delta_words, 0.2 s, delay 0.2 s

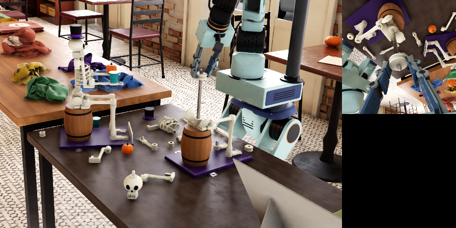R 116 409 1467, -16 88 44, -94 -1 -33, 38. Base. Camera 741, 2 36 93, 100 -4 0

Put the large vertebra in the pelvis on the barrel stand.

R down 51 tipaway 0 close 10 B500500500
